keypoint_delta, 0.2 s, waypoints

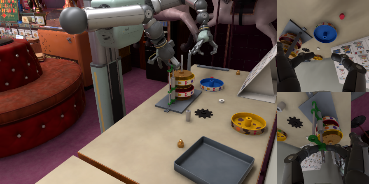R 149 374 1039, 40 86 31, -53 -6 85, 14, tips 0 -18 128, 23 78 145, 0 13 130, -23 77 145. L 396 404 1317, 4 86 -51, 97 8 21, 42, tips 0 31 129, 23 -102 129, 0 -29 130, -23 -99 132. Base. Camera 1385, -3 43 90, 100 6 0

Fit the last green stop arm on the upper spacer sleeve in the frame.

R500503500493500511508501488t500516491i500500500m500472477r500501500 L500500500t500500500i500500500m500499500r500496496 B500500500
